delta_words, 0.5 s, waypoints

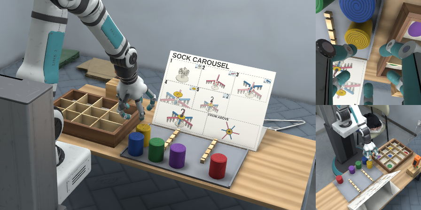R -29 786 1496, 19 93 33, -40 -23 89, 69, tips 0 -43 146, 40 -13 146, 25 34 147, -25 34 147, -40 -13 146. Camera 1257, 3 46 89, 100 -6 0

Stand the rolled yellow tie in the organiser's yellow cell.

R right 27 down 6 near 18 tipnear 2 cw 5 tipleft 2 open 1t500500500i500500500m500500500r500500500l500500500
